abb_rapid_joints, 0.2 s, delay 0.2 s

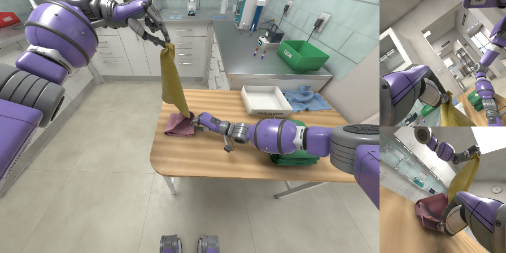R joints 88 39 -107 80 48 31 18, 544 -18 829, 34 63 -70, 33 61 72, 0, tips 16 37 123, 16 56 124, 7 44 66, -10 42 59. L joints 103 26 -43 48 132 -88 -69, 594 75 1171, -6 -69 -72, 7 72 -70, 0, tips 18 -41 123, 16 -57 125, 6 -45 63, -11 -43 56. Torso joints 433. Base. Head 0 52. Camera 161 0 1309, 62 0 -78, 0 -100 0
T_ROB_R: MoveAbsJ [87.9,39.3,-106.6,80.0,48.5,30.7,18.3], vmax, fine, tool0;
T_ROB_R: g_MoveTo 0.0;
T_ROB_R: Set_thumb [15.7,37.4,123.2];
T_ROB_R: Set_index [16.2,56.0,124.5];
T_ROB_R: Set_middle [6.5,44.1,66.1];
T_ROB_R: Set_ring [-9.9,41.9,59.0];
T_ROB_L: MoveAbsJ [103.3,25.7,-43.2,47.8,131.7,-88.4,-69.1], vmax, fine, tool0;
T_ROB_L: g_MoveTo 0.0;
T_ROB_L: Set_thumb [17.5,-41.0,123.1];
T_ROB_L: Set_index [16.0,-57.3,125.1];
T_ROB_L: Set_middle [6.4,-45.3,62.6];
T_ROB_L: Set_ring [-10.7,-42.8,55.5];
Set_torso [433.0];
Set_base [0.0,0.0,0.0];
Set_head [-0.1,51.7];

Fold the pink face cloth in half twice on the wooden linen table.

T_ROB_R: MoveAbsJ [88.4,40.2,-107.0,80.4,48.0,31.1,19.0], vmax, fine, tool0;
T_ROB_R: g_MoveTo 7.9;
T_ROB_R: Set_thumb [14.5,30.2,124.3];
T_ROB_R: Set_index [15.1,63.3,125.6];
T_ROB_R: Set_middle [6.5,43.5,73.2];
T_ROB_R: Set_ring [-10.0,40.4,65.3];
T_ROB_L: Set_thumb [17.3,-55.7,117.3];
T_ROB_L: Set_index [18.8,-39.0,117.6];
T_ROB_L: Set_middle [6.4,-44.6,62.7];
T_ROB_L: Set_ring [-10.8,-42.9,55.5];
Set_base [0.0,-0.1,0.0];
